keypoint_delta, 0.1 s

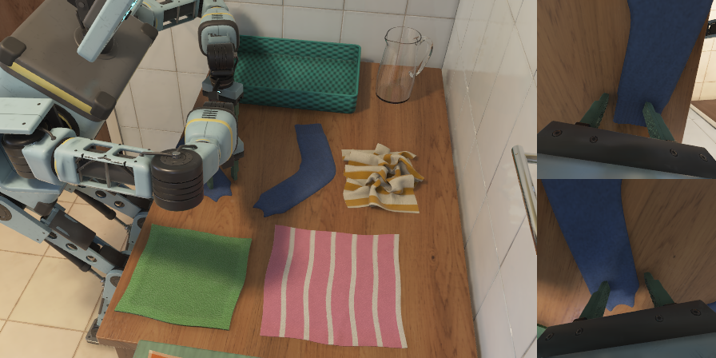R -120 1008 1034, -1 100 0, 87 1 50, 60. L -130 1007 1306, 0 100 1, -90 0 44, 60. Base. Camera 1021, 0 70 72, 100 0 0

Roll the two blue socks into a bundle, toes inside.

R497503497525501515476499487 L496504502528501486477499511
